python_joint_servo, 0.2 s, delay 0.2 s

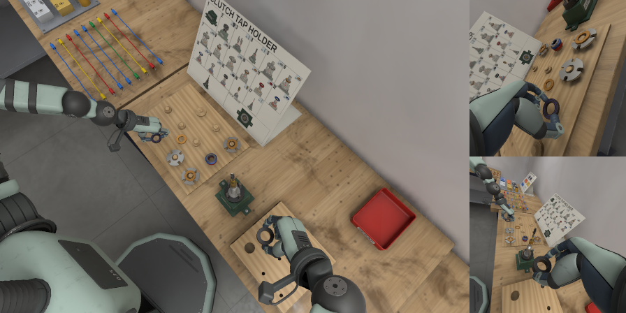R joints 170 66 38 107 54 -50 -55, 403 -252 270, -25 37 -90, 83 56 0, 17, tips 12 19 105, 13 60 105, 5 38 53, -8 37 47. L joints 142 52 22 124 21 1 -65, 456 218 32, -2 -1 -100, -81 58 1, 18, tips 14 -18 91, 15 -59 91, 6 -38 53, -8 -35 47. Torso joints 639. Base. Camera 325 -253 847, 28 26 -93, 63 -77 -3
right.servo_j([2.961, 1.144, 0.668, 1.872, 0.947, -0.873, -0.964])
right.gripper.move(0.017)
right.move_thumb(0.012, 0.019, 0.105)
right.move_index(0.013, 0.060, 0.105)
right.move_middle(0.005, 0.038, 0.053)
right.move_ring(-0.008, 0.037, 0.047)
left.servo_j([2.480, 0.903, 0.376, 2.159, 0.369, 0.025, -1.126])
left.gripper.move(0.018)
left.move_thumb(0.014, -0.018, 0.091)
left.move_index(0.015, -0.059, 0.091)
left.move_middle(0.006, -0.038, 0.053)
left.move_ring(-0.008, -0.035, 0.047)
torso.move(0.639)
base.move(0.000, 0.000, 0.000)

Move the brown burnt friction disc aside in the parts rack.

right.servo_j([2.963, 1.144, 0.668, 1.872, 0.949, -0.873, -0.963])
right.gripper.move(0.002)
right.move_thumb(0.015, 0.039, 0.099)
right.move_index(0.016, 0.039, 0.099)
left.servo_j([2.373, 0.912, 0.401, 2.109, 0.331, 0.018, -1.153])
left.gripper.move(0.003)
left.move_thumb(0.015, -0.028, 0.087)
left.move_index(0.016, -0.048, 0.087)
